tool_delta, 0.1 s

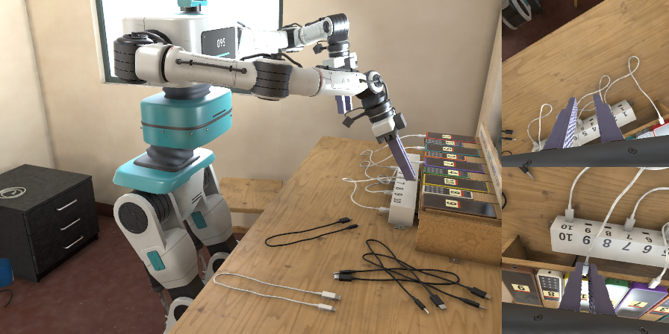R 415 441 1052, 46 87 -19, 37 1 93, 11. L 302 344 1364, 17 98 -7, 66 -6 75, 30. Base. Camera 557, 0 37 93, 100 0 0

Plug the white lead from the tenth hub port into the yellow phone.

R492501505500500500489 L500500500 B500500500
